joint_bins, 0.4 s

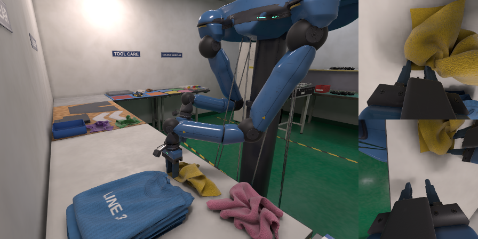R joints 13 -38 143 6 -93 -117, 252 -234 884, 24 5 -97, 94 25 24, 37. L joints -47 17 80 0 -96 -133, 393 -121 798, 0 0 -100, 0 100 0, 36. Torso joints 696. Base. Camera 807 483 1278, -58 -76 -29, -80 60 -1

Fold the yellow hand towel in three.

129 129 128 128 127 127 100 127 129 123 128 132 129 81 128 128 128 128
